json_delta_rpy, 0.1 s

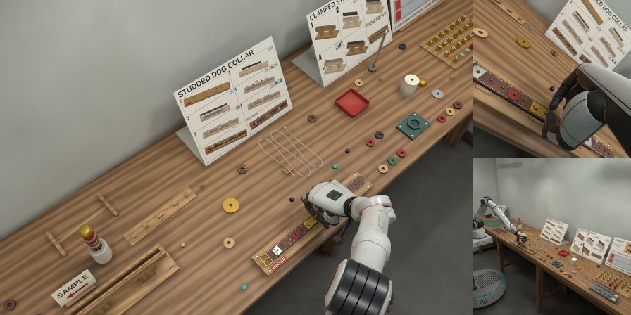R 384 -480 46, 7 -1 -100, 100 -4 7, 0, tips 25 51 155, 26 78 157, 10 63 93, -14 60 83, -31 58 75. Base. Camera 113 120 1361, 39 -36 -85, -68 -73 0

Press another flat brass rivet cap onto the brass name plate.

{"arm": {"position": {"x": 0.3, "y": 0.4, "z": -3.8}}}
